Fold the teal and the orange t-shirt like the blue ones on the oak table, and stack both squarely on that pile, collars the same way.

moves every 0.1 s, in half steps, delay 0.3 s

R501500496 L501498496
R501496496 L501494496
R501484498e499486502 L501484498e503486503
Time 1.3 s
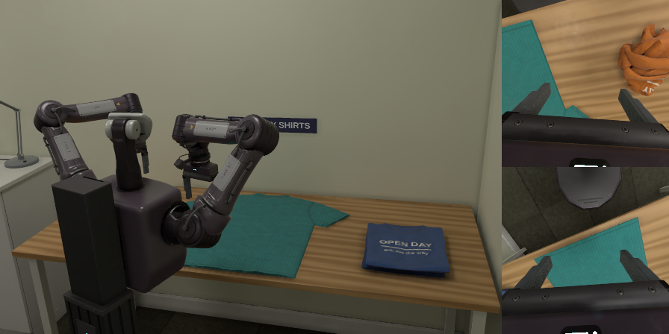C519 R455660632500600500417500555110e502588570 L382659712500600499416501555110e334589653

R499470498e501470502 L501470498e501470502
R499460496e501460502 L499458496e503460503
R501452496e498458499 L499450496e506456500
R501448496e494456498 L501448498e509456498
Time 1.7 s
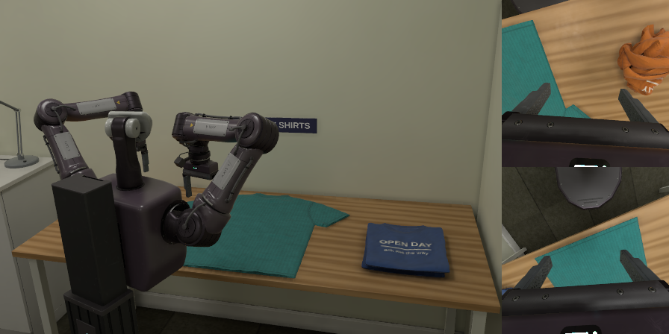C519 R456657632500600500417500555110e502587570 L382657712500600499416501555110e334588653

R501454496e498458501 L501454498e506458502
R501460498e501460502 L501460496e503460505
R501462498e501460502 L501460496e503460505
R501458498e499460502 L501456498e503458503
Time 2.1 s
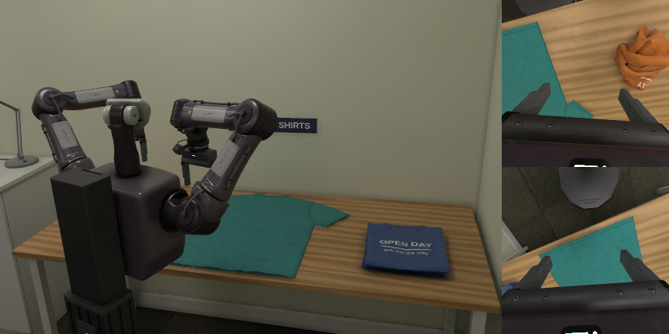C519 R455647631500600500417500555110e501578569 L382646712500600499416501555110e335579652

R501458496e499460502 L501458496e503458503
R501460496e499460502 L501458496e503460503
R501460496e499460502 L501458496e503460503
R501458498e499460502 L501458496e503460503
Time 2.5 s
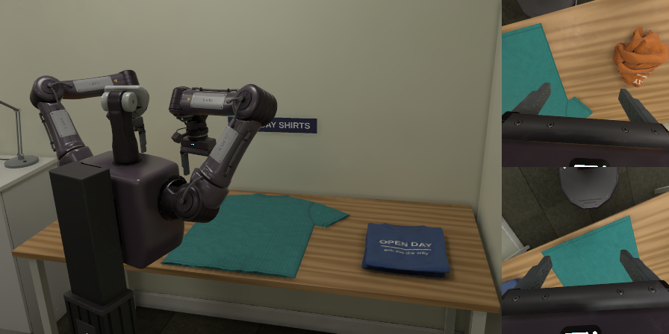C519 R455638632500600500417500555110e501569569 L382637712500600499416501555110e335569652

R501462498e501462504 L499462498e501460504
R501472496e507464506 L499470498e498464508
R499486496e505478505 L501484496e498478506
hold
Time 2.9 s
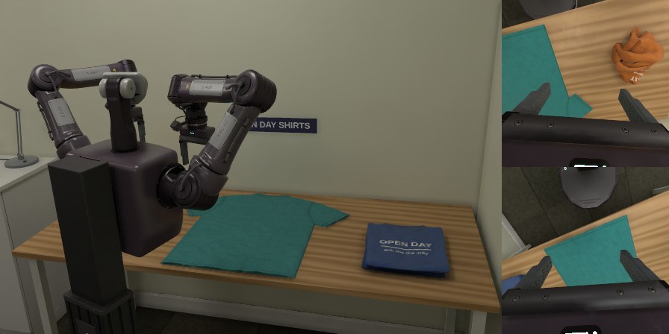C519 R455629632500600500417500555110e501559569 L382628712500600499416501555110e335560652

hold
hold
hold
hold
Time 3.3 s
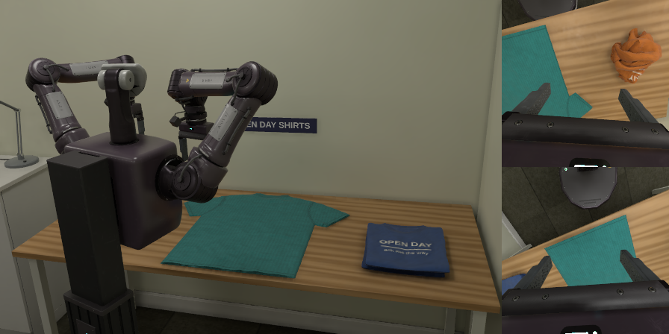C519 R455627632500600500417500555110e502555570 L382626711500600499416501555110e334556653

B502501496
B507502487
B514504474
B522506462
B528507451
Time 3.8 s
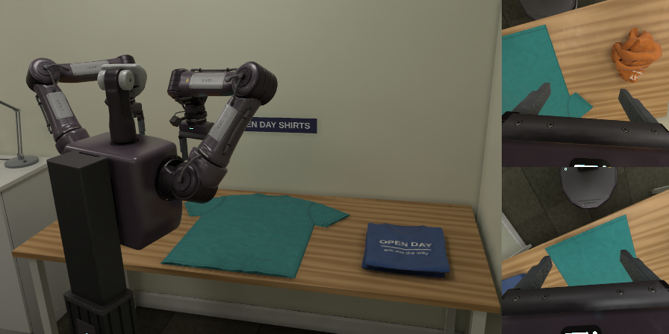C519 R456626631500600500417500556110e502555570 L383625712501600499417501555110e334556653

B533508442
B537508434
B540509429
B541509426
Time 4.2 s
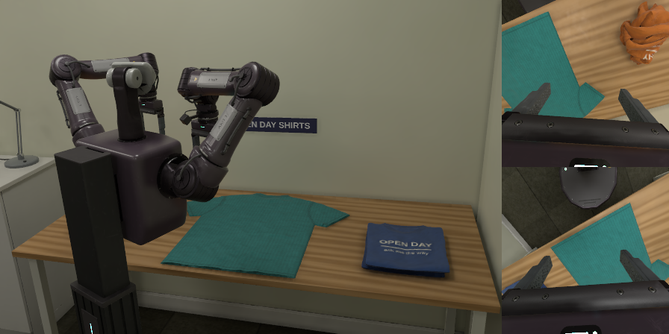C519 R466626635500600500425500566110e504555568 L405625724500600499425501566110e347556669

B541509426
R499498496 B540509428
B538509432
B534508438
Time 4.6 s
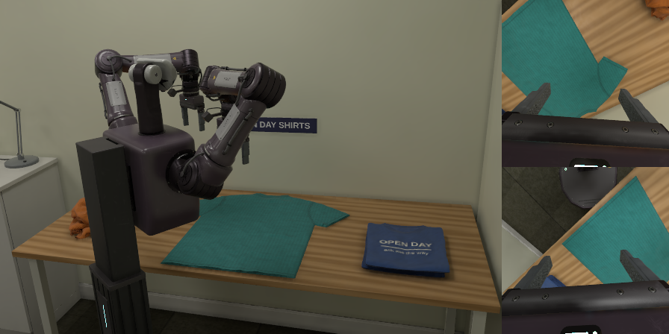C519 R485626636500600500441500581110e507555562 L445625736500600499441501581110e375555695

B530507446
B524506457
B517504468
B510503481
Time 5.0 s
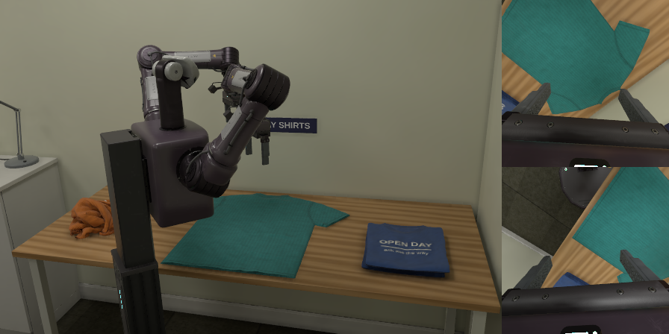C519 R502626634500600500459500591110e508555557 L483626740500600499458501591110e407555714

hold
hold
hold
hold
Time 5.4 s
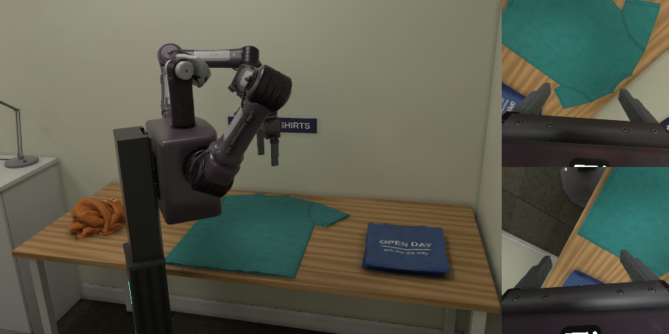C519 R509626631500600500467500594110e509555554 L499625739500600499466501594110e424556721

hold
hold
hold
hold
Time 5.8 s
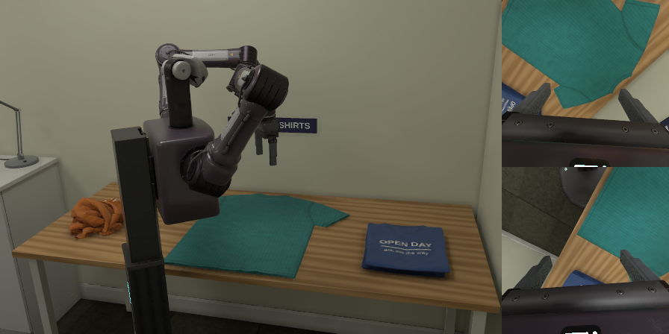C519 R508626631500600500467500594110e508555554 L498625739500600499466501594110e424556721

hold
hold
R501500498500502500500
R502500499500506500500
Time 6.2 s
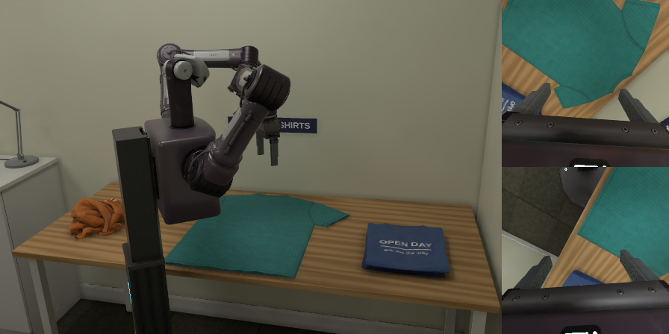C519 R509626631500600500467500594110e509555554 L498625739500600499466501594110e424556721

R502502499500508500500
R502502499502512499500
R502500499502516499500
R504502499502518499500
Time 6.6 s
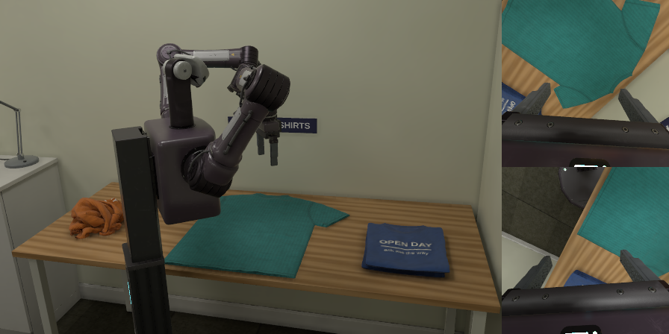C519 R509626632500600500469500595110e509555554 L498625739500600499466501594110e424556721

R506502502502520499500
R508504502502524499500e501500504
R510504503502528499500
R510504503502532499500
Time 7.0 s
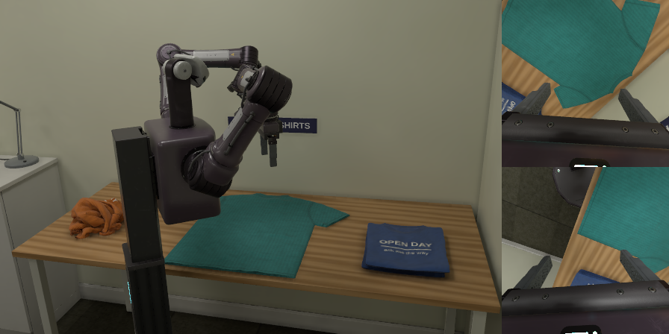C519 R510627632501600501481499598110e510555554 L498625739500600499466501594110e424556721

R510504503502534499500
R512506503503538497500e505502503
R514506504505540497500e504502501
R514506504504542499500e508506502
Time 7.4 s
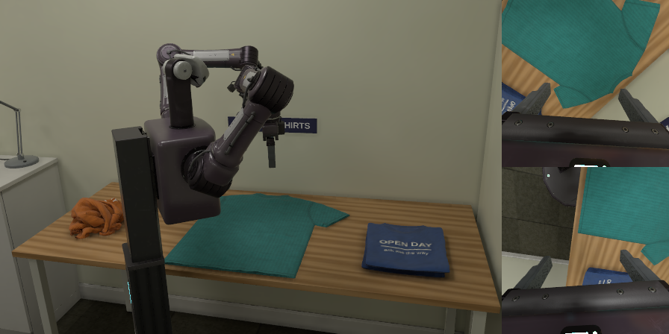C519 R513628633502600502504498600110e511556555 L498625739500600499466501594110e424556721

R515506504506546500500e510506503
R515508504507548498500e510506503
R517508507507550498500e511508505
R517508507506554500500e511508505
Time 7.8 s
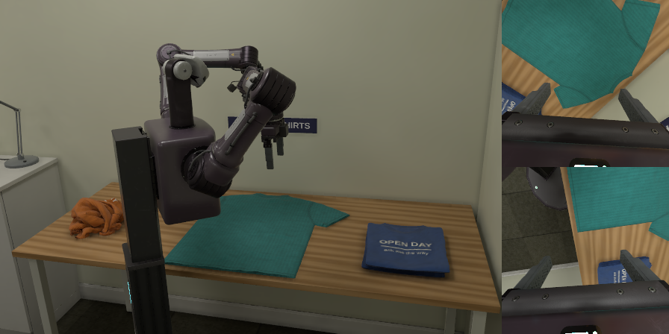C519 R516630635504600504535495593110e512557555 L498625739500600499466501594110e424556721

R517508505508556500500e511508505 L499498498
R519510505508558500500e512508503
R519510505508560500500e511508505
R521510506510562501500e511508505
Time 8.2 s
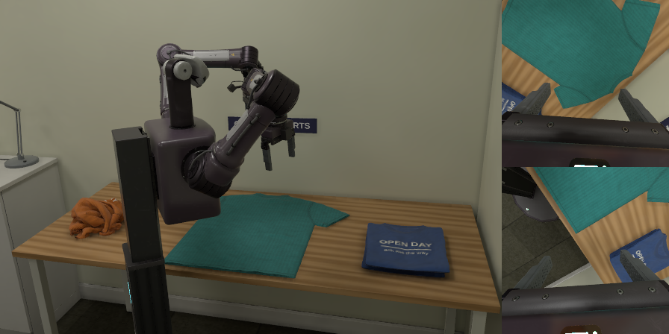C519 R520632637507600507569490572110e514558556 L498625739500600499466501594110e424556721

R521512506510564501500e512508503
R521512506512566501500e514510504
R521512506512566501500e514512504
R524510504512568501500e514510504
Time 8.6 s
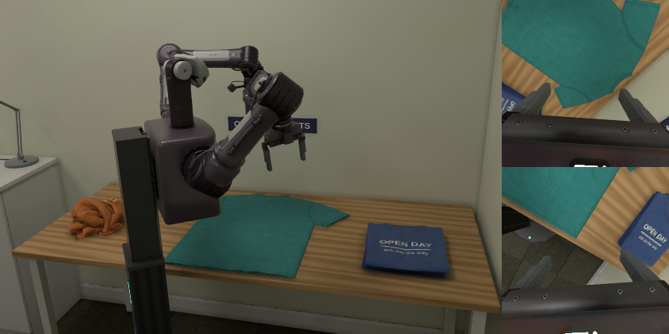C519 R525634639511599509594487532110e516560556 L498625739500600499466501594110e424556721

R524510504514570502500e512510503
R521512506516570502500e512512503
R524514504515572504500e514512504
R524514504517572505500e513512506
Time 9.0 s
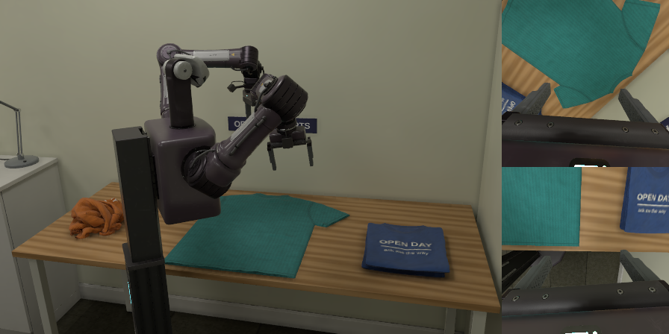C519 R531637641515598512597488479110e519562557 L499625739500600499466501594110e424556721

R524514504517572505500e513512506
R524514502517572505500e513512506
R524514502517572505500e513512506
R522512502519574505500e511512505
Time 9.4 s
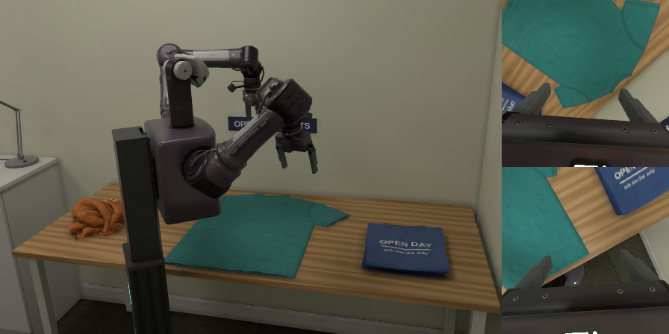C519 R537641643519597515567498426110e522565558 L499625739500600499466501594110e424556721

R522512502521574506500e512514503
R524514502522572504500e512514503
R524514502522572504500e511512505
R522514502523570506500e511512505
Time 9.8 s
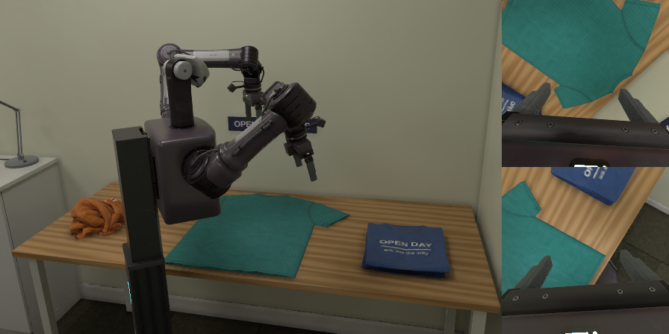C519 R542643644524596516523510403110e524567558 L498625739500600499466501594110e424556721

R522514502523570506500e512512503
R521514499523570506500e513514506
R521514497523568506500e511514505
R521514499525566507500e510514503
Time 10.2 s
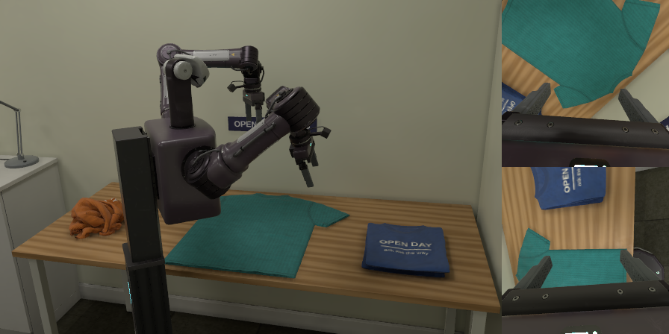C519 R547647645529594518470527409110e526570559 L498625739500600499466501594110e424556721

R521514499525566507500e512514503
R519512497523564506500e511512505
R518514496523562506500e509512505
R517514498526560505500e510514503
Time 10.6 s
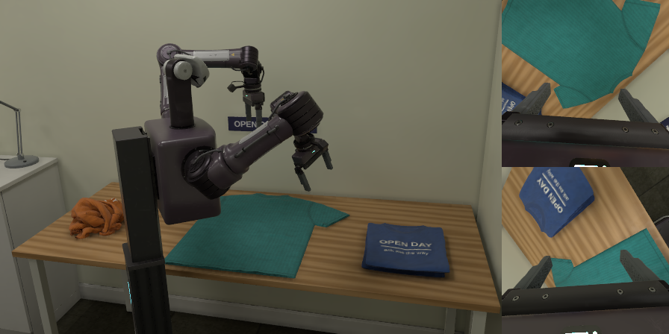C519 R552650645533592519428538442110e529572559 L498625739500600499466501594110e424556721

R519512499526558505500e510514503
R518512496523556506500e508512502
R516512496523552506500e507512504
R514510495524550504500e508512502
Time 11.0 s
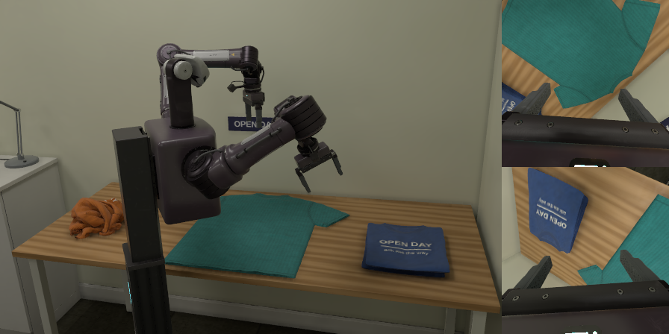C519 R557654645538590519409541489110e531575560 L498625739500600499466501594110e424556721

R514510495524550504500e508512502
R514510495522546504500e507512504
R513510497522542504500e507510504
R511510497520542503500e507510504
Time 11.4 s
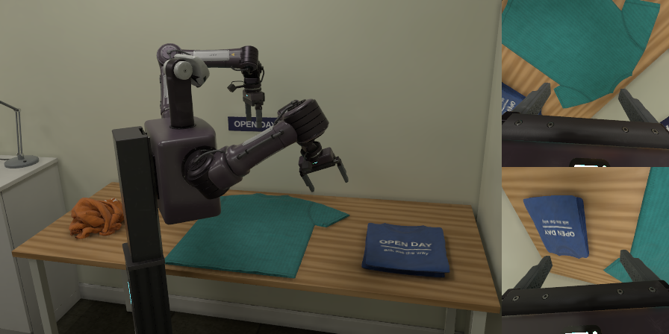C519 R561656645542589519412534533110e532577560 L499625739500600499466501594110e424556721

R510508494519540505500e505510503
R509506496520536503500e504508501
R510506494518532503500e505510503
R507508496516530502500e505510503
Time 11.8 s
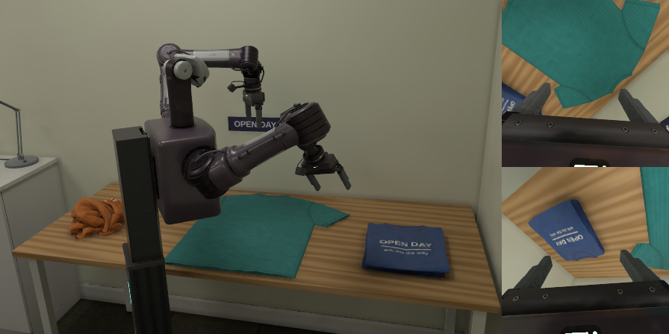C519 R564659645545587518428524565110e534579561 L499625739500600499466501594110e424556721

R507506496514528502500e505508503
R505504495514524502500
R505504497512520501500
R503504497510518503500
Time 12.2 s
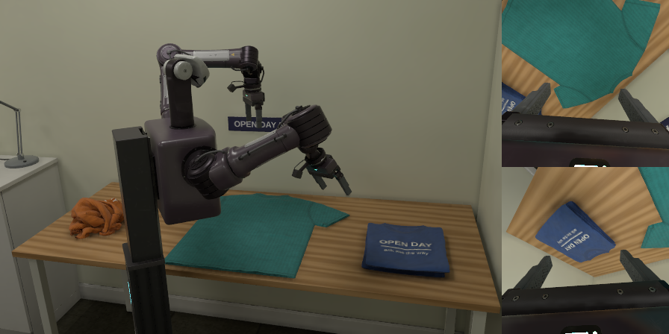C519 R566661644548586518446512583110e534581561 L498625739500600499466501594110e424556721

R503502497508516502500e501500504
R503502497508512500500
R501502496506510500500
R501502496504508501500
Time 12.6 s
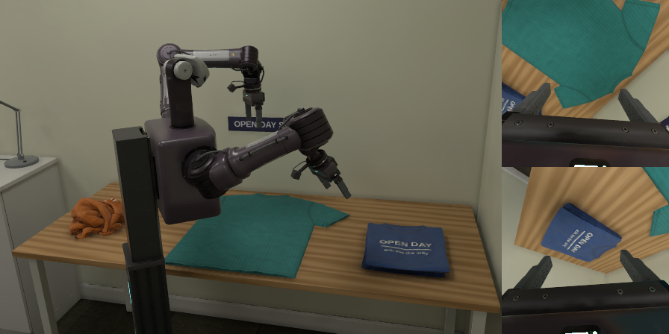C519 R568662644549585518460504592110e535583561 L499625739500600499466501594110e424556721

hold
hold
hold
hold
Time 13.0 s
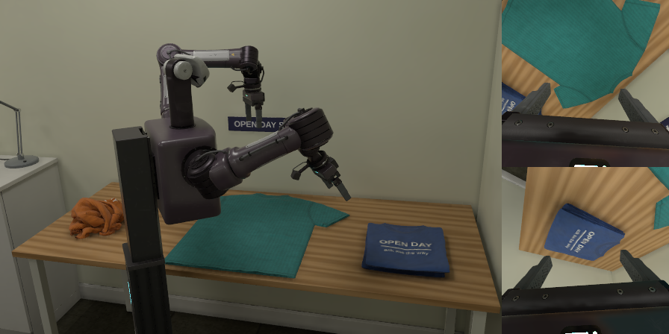C519 R568662644550585517467500594110e535583561 L498625739500600499466501594110e424556721

hold
R497496495
R495496495
hold
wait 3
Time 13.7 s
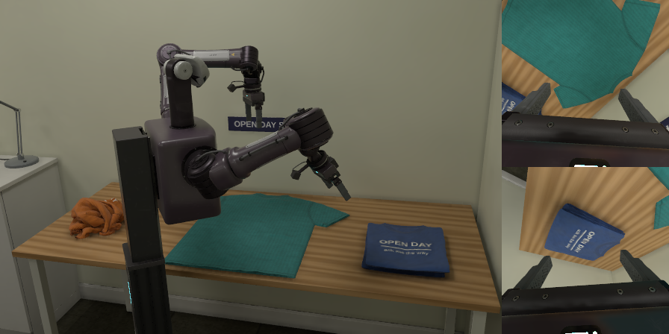C519 R568662644550585517466500594110e535583561 L499625739500600499466501594110e424556721

L500500500501502498500
L501502504499502496500
L504502509499504496500
L505504512498506493500
L508508517499508489500
L511508522499510487500e488524528
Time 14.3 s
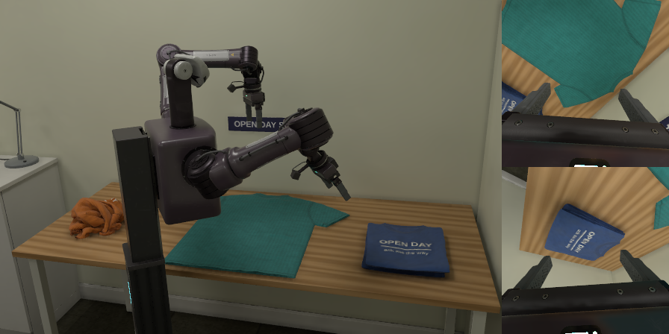C519 R568662644550585517466500594110e535583561 L499626740502600499467502595110e423556722

L512510524498510485500
R499500498 L516514527498510483500
L517516529499512481500
L520516532499512479500e482544535
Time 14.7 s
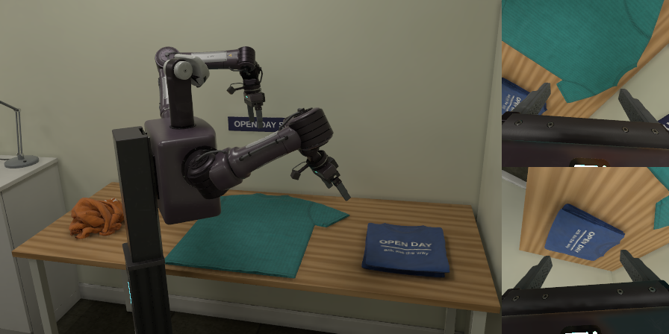C519 R568662644550585517466500594110e535583561 L501627744508600497473505596110e421560726

L524520533500512475500e481554538
L526524534501512473500e481556538
L528526536501512473500e484560537
L534528536501510471500e486566536
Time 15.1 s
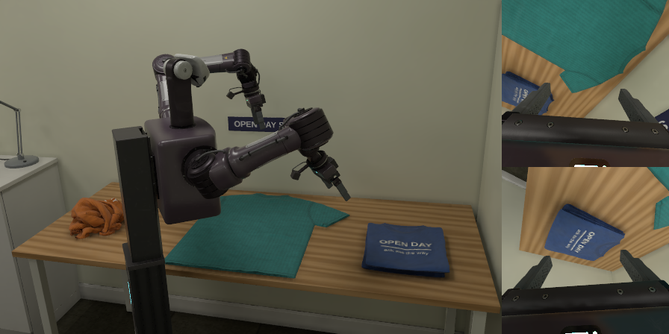C519 R568662644550585517466500594110e535583561 L505631751522597495483509598110e417568733

L536532535504510470500e487574534
L539534533504510470500e490576530
L541536532504506470500e493582527
L544540530506504469500e496588524
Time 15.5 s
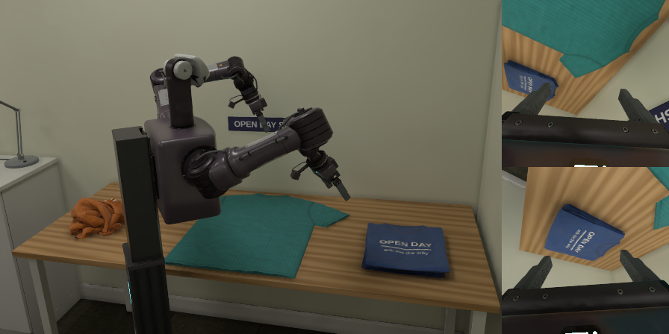C519 R568662644550585517466500594110e535583561 L512638760541591492494512599110e412582741

L549544528506504469500e499594520
L550546524506502471500
L551548518506498471500e510596511
L555548511508496471500e514606502
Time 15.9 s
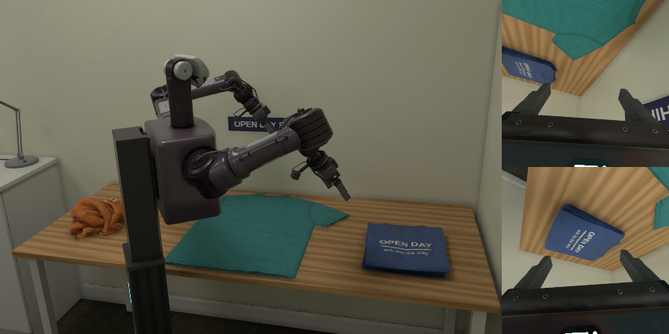C519 R568662644550585517466500594110e535583561 L522646768561579492502509600110e409601747

L557550503507494473500e522604496
L559554495504492476500e528600489
L561554487504492478500e536600483
L563552480505490481500e542602474
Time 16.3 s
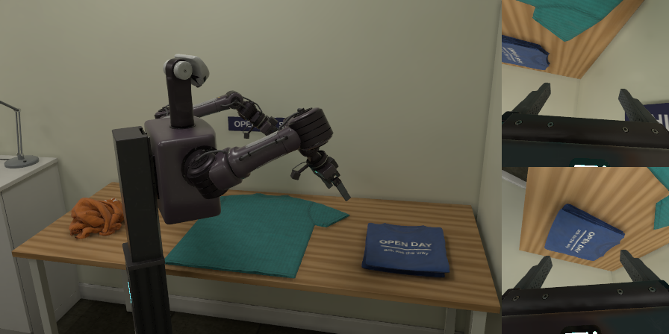C519 R568662644550585517466501594110e535583561 L535657773577564495503503600110e411622749

L566552470504490485500e548596467
L567550460501490488500e552588462
L567548450501490490500e556584455
L567546441500490492500e559578450
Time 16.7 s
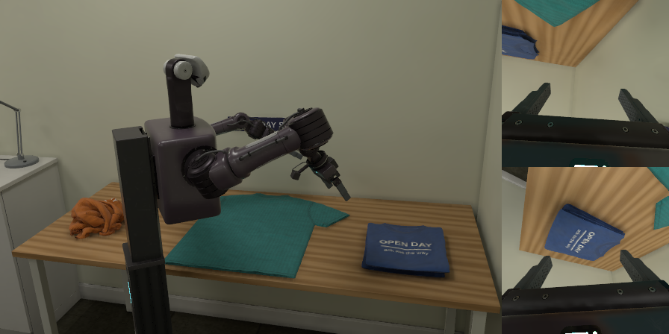C519 R568662644550585517466501594110e535583561 L549670772586551502497500600110e418644745

L568540433499490496500e563568444
L565536428499490498500e564560440
L562530432499490502500e564552439
L558526439498486506500e569544436
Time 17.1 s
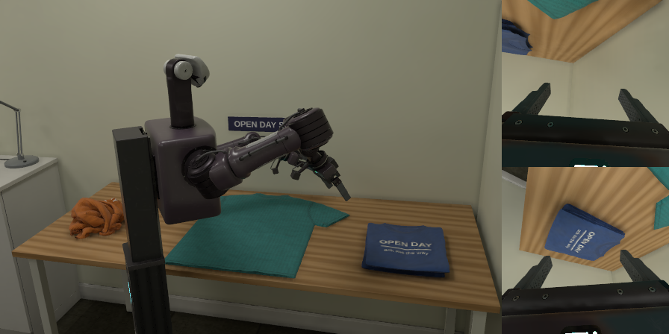C519 R568662644550585517466500594110e535583561 L564681762589544509490500599110e430663736

L550520453497478512500e569532436
L535520470495472517500e568522440
L520518487494470523500e563512449
L503518497491470527500e559504458
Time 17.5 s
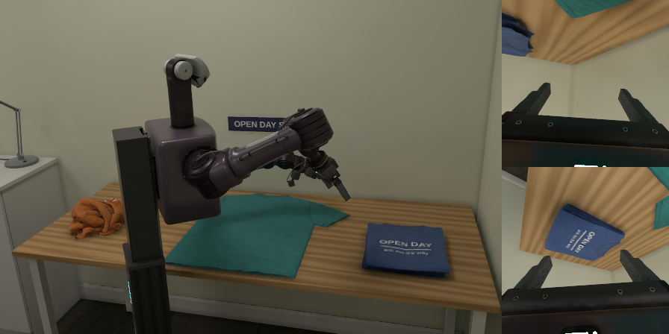C519 R568662644550585517466500594110e535583561 L580690746587546518479501598110e447676719

L492516500489472526500e551498464
L484518498488474528500e545494471
L479516494486476527500e542490476
L474514489485478525500e537490479
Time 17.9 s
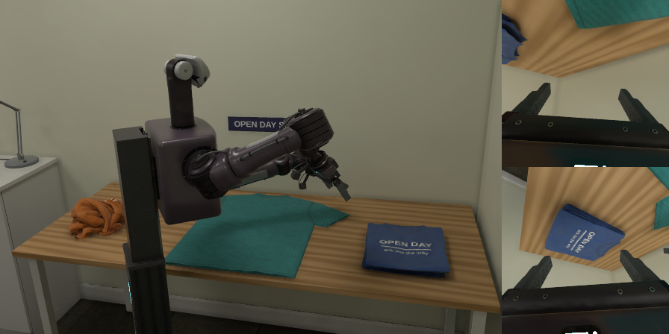C519 R568662643550585517466500594110e535583561 L585694744573560532460501592110e457678711

L473512484485482525500e534488482
L477510479486484523500e533488484
L477508477485486519500e529488485
L480506476485490517500e525488486
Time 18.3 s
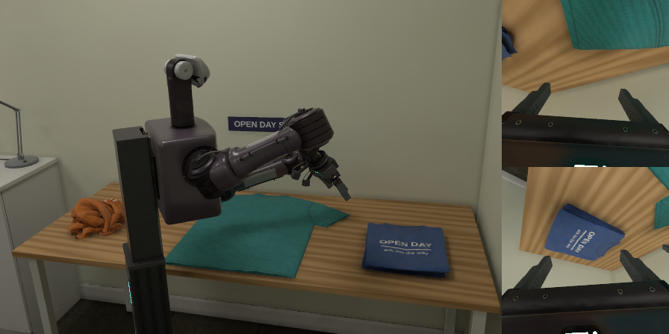C519 R568662643550585517466500594110e535583561 L581698743553577536444500583110e465677705

L481502476488492515500e524488488
L483502479490494514500
L489500480491496510500
L492498485494496507500
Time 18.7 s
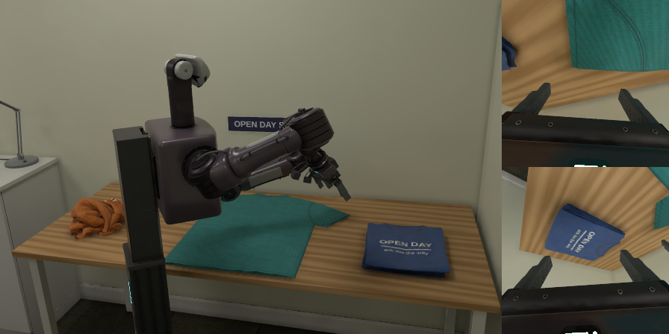C519 R568662643550585517466500594110e535583561 L576700738537588531436500577110e470675701

L492500492497498505500
L495500497
hold
hold
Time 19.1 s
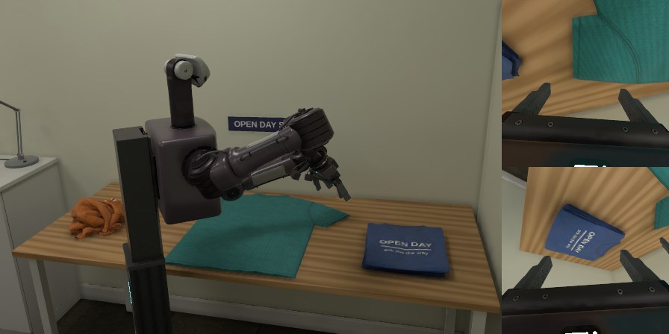C519 R568662643550585517466500594110e535583561 L574700734529592526433500574110e473674699

hold
hold
L497496497
hold
L496496499
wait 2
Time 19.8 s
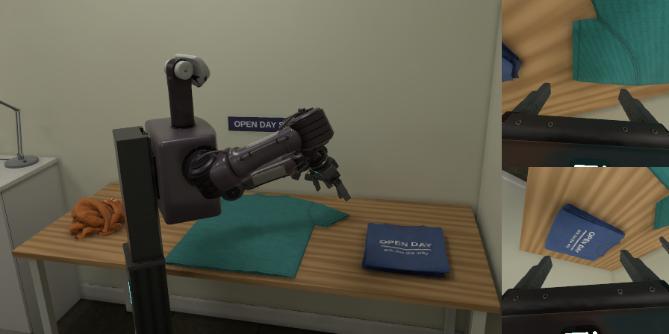C519 R568662643550585517466500594110e535583561 L573700733527593525433500574110e473674699

R492506498499496502500 L498502499498498499497
R484514498497492503494 L500506500498498499492
R476522496494488507500 L504510501
R471530494494482509489 L503512503500500500486
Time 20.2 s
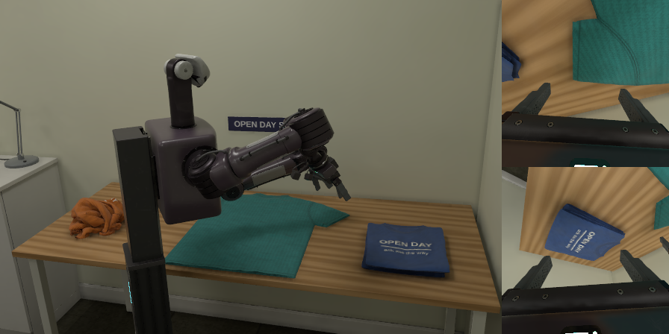C519 R568662643550585518466500594110e535583561 L573700733527593525433500574110e473674699

R464536495492478508500 L503516505499500502500
R462540494491478510484e504512499 L505518503499500502492
R460540493491478512500e504510501 L505516503
R461540492491476512495 L505518503498500501493
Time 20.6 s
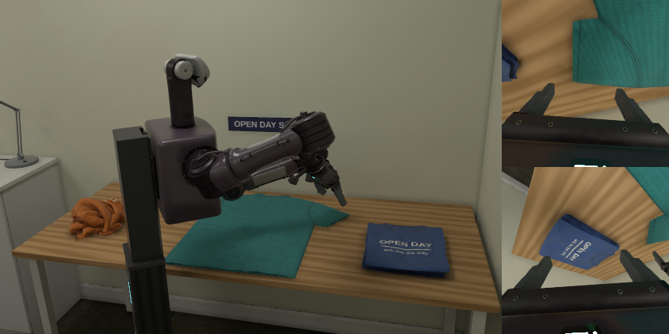C519 R563668643543588519456502590108e536585559 L574703734527593525432500573096e473674699

R460540493491476510500 L505518503
R461540492491476510495 L505518503498500499494
R461540492489476510500 L503516505
R461540492489478510495 L503516505499500502493
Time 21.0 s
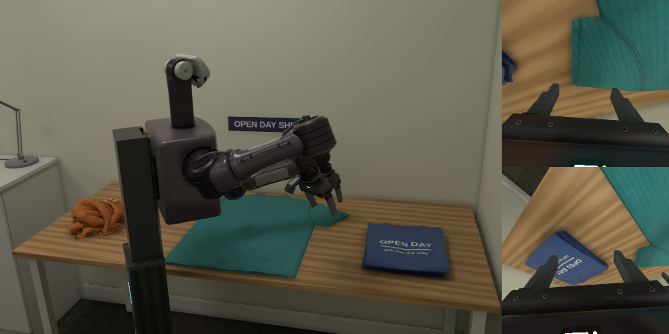C519 R555678641532593519440504580089e537587559 L576708735526594524432500573082e475673699

R460540493491478512500 L505518505
R460540493491478512495e507512512 L505518503498500501494
R463540492491476510500e506510516 L505518503
R461540492491476510495 L505516503500500500494
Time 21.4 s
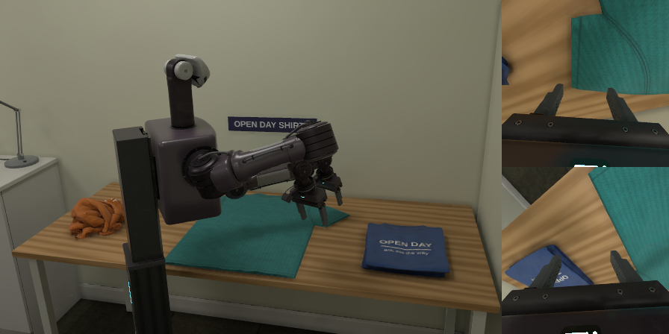C519 R545688639520597516425505566079e539592561 L577712736525594523432500573069e477671698

R461540492491478512500 L503516503499500502500
R463538490489478510495 L503518503498500501493
R463542490489478510500 L505518503
R463546490492480508494 L505516503
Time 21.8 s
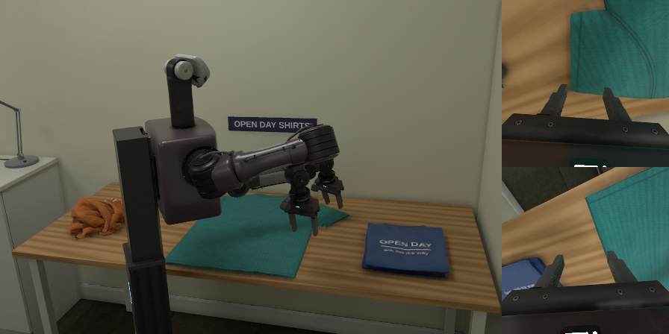C519 R538696638511599512415503553069e540594564 L579716737524595522432500573057e478670698

R468552489492482506500 L501516502499500502500
R470558490493484502493e506526533 L498518501
R470560490493486502500 L498518499
R472558490495488503500 L498520499
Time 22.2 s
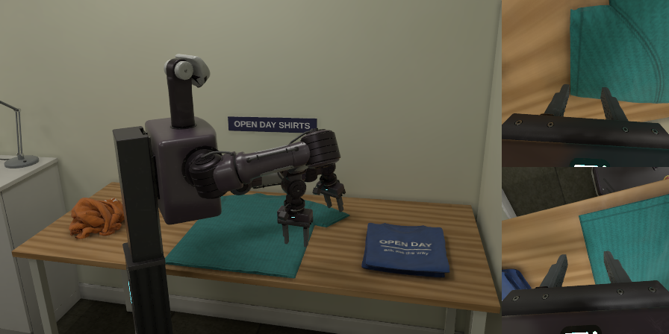C519 R530707636502600506408500538058e542599569 L580721738523595521432501573050e481668698

R479556492498492501500 L498516499
R489552493498494499500 L497514497
R497540497 L497510497
R498528499 L496508499
